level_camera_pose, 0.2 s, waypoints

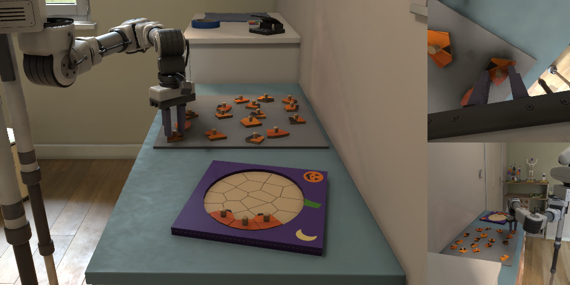R -107 415 1091, 0 100 0, -76 0 -65, 32. Base. Camera 1229, 0 38 92, 100 1 0
R473604523500600500424500435032 B500500500

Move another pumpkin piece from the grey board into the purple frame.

R473604523501600500424500434032
